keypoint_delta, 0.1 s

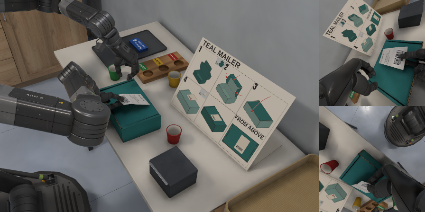R -131 856 902, 82 33 46, -29 94 -17, 0, tips 15 40 124, 24 50 126, 7 52 125, -10 43 56, -22 42 51. L -123 836 1024, -16 99 2, -98 -16 13, 18, tips 15 -31 124, 24 -64 126, 7 -63 125, -10 -40 66, -21 -39 60. Base. Camera 974, 1 70 72, 100 -1 0

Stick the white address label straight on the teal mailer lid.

R505491500488537495483535492t502513495i498496498m499496499r500500500l500500500 L520514460495499501504500500t500501500i500500500m500501500r500500500l500500500 B500500500
